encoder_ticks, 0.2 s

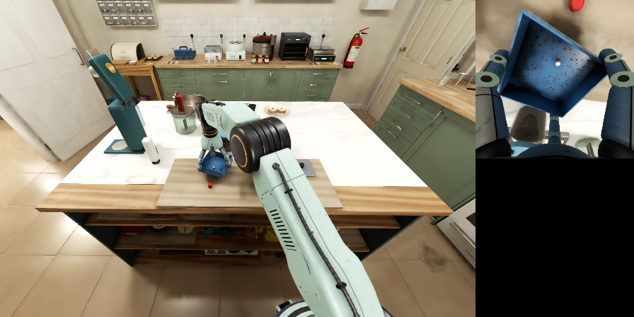R joints -4 47 54 -1 72 -42, 639 49 77, -1 0 -100, 69 73 -1, 136, tips 0 -75 149, 67 37 148, -66 37 148. Torso joints 282. Base. Camera 49 178 629, 68 -29 -67, -39 -92 0
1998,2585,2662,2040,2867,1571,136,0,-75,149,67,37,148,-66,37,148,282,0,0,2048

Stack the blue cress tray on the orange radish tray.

2004,2563,2672,2042,2879,1667,121,0,-67,151,53,30,152,-53,30,152,282,0,0,2048
